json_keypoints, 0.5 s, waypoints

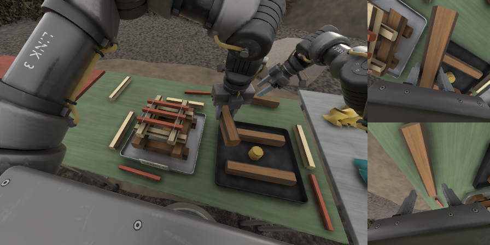R 734 -210 84, 3 47 -88, -100 6 1, 64. L 465 -44 150, 1 0 -100, 30 -96 0, 40. Base. Camera 123 18 521, 59 15 -79, 24 -97 0
{"right": {"points": [731.1, -266.7, 189.7, 776.0, -213.1, 83.5, 692.4, -207.8, 84.0]}, "left": {"points": [464.3, -43.7, 270.1, 473.9, -72.4, 150.2, 456.3, -15.4, 150.0]}, "base": [0.0, 0.0, 0.000]}

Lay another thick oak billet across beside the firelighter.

{"right": {"points": [730.9, -266.6, 190.1, 775.8, -213.0, 84.0, 692.2, -207.6, 84.4]}, "left": {"points": [414.3, -117.3, 212.3, 415.2, -141.2, 92.4, 413.1, -93.6, 92.3]}}
